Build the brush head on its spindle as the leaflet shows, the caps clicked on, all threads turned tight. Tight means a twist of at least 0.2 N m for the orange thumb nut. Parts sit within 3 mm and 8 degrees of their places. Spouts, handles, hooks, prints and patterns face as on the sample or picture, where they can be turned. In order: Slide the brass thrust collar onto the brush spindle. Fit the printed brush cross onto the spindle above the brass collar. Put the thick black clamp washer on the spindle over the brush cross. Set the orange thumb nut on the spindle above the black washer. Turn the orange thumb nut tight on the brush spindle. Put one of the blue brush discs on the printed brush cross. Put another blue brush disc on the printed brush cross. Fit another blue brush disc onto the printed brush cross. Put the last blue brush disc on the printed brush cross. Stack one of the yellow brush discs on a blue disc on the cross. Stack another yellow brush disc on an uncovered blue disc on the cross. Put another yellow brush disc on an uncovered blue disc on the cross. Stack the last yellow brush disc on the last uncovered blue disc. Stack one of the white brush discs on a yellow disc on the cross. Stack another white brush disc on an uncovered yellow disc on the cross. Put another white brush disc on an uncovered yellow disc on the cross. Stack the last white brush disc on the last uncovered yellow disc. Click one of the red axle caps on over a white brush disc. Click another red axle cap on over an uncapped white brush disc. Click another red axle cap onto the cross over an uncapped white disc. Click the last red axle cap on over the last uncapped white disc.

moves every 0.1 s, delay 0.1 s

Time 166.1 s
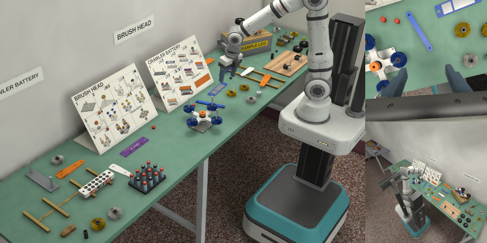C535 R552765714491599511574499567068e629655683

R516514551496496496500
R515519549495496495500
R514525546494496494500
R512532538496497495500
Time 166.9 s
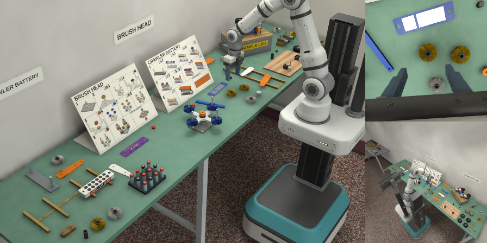C535 R562786747500600499569501573068e613664705

R500532501
R500518500
hold
hold
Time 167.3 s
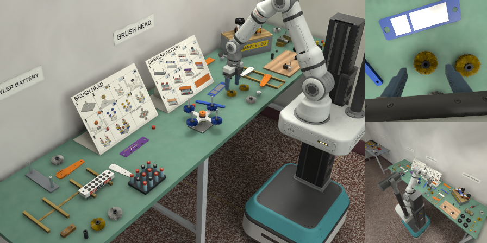C535 R562799748500600499569500573068e606669712

hold
R499509500
R499518500
R499521499
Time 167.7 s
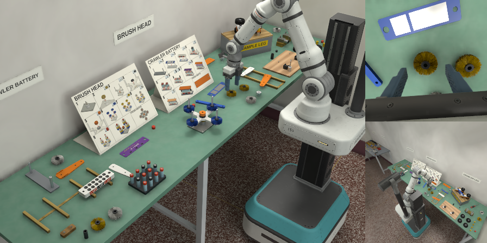C535 R562800748500600500569500573068e606669712

R500517500
R501514499
R500513500
R500508500
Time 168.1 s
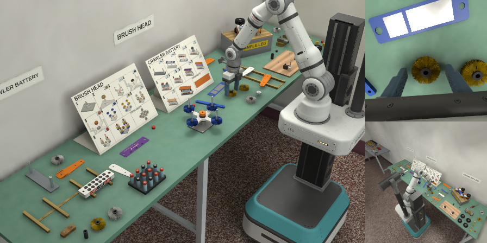C535 R562808748500600500569500573068e602673715

hold
hold
R500499500500500500479
hold
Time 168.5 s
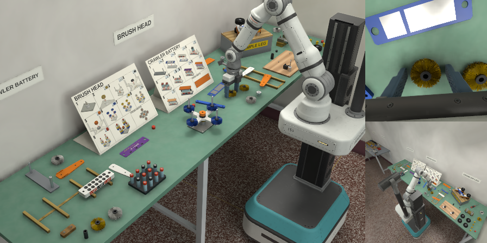C535 R562810748500600500569500573068e600674716

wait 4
R500500500500500500495
hold
hold
hold
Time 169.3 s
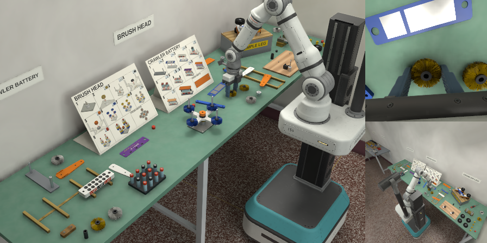C535 R562810748500600500569500573051e600674716

hold
R500485500
R500468500
R500453499
R499447498
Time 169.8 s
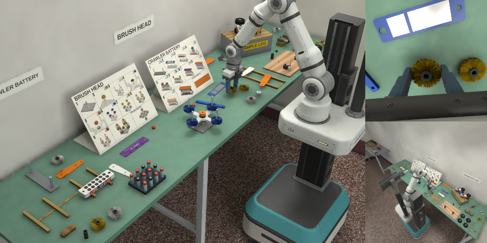C535 R562802748500600500569500573051e604671714

R496445494
R493448487500499500500
R488460477500494500500
R483472469500490500500
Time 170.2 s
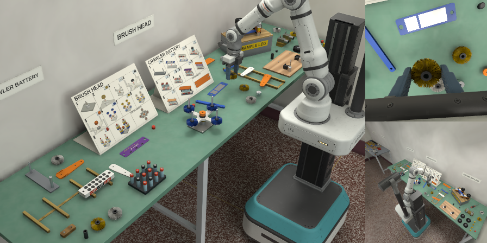C535 R560780745500600500568500574051e614662703

R479484463500486500500
R476493458500483500500
R475498454499482500500
R474500452499483500500
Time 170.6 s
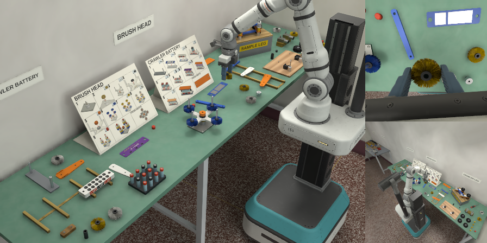C535 R551774729500600501551499586051e616660695

R473500451499484500500
R473500451500484500500
R473500452500484500500
R475501456499484501500
